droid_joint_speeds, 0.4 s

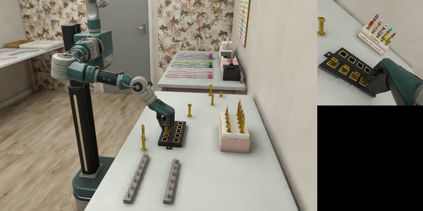R joints 92 84 -105 90 81 -39 13, 538 -486 56, 3 -1 -100, 100 -4 3, 0, tips 15 35 125, 16 56 126, 7 44 70, -10 41 62, -21 39 56. Torso joints 666. Base. Camera 687 -1475 579, -17 91 -39, 98 17 -2

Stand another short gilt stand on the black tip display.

[-0.03, -0.01, -0.01, -0.02, -0.01, 0.04, 0.01, 1.00, 0.000, 0.000, 0.000, 0.000, 0.000, 0.000, 0.000, 0.000, 0.000, 0.000, 0.000, 0.000, 0.000, 0.000, 0.000, 0.000, 0.000, 0.000, 0.000]
